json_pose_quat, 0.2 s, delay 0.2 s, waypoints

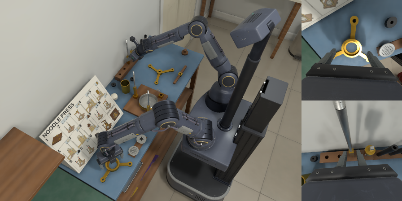R 688 -132 894, 66 0 -75, 0 -100 0, 30. L 400 506 850, 0 0 -100, -49 -87 0, 100. Base. Camera -28 857 2077, 29 -51 -81, -87 -48 -1
{"right": {"position": [0.688, -0.132, 0.894], "rotation": [0.000, 0.936, 0.003, 0.353], "gripper": 0.030}, "left": {"position": [0.400, 0.506, 0.850], "rotation": [0.001, 0.968, -0.253, 0.000], "gripper": 0.100}, "base": [0.000, 0.000, 0.000]}

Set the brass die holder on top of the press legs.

{"right": {"position": [0.699, -0.131, 0.882], "rotation": [0.003, 0.936, 0.002, 0.353]}, "left": {"rotation": [0.002, 0.968, -0.249, 0.000]}}
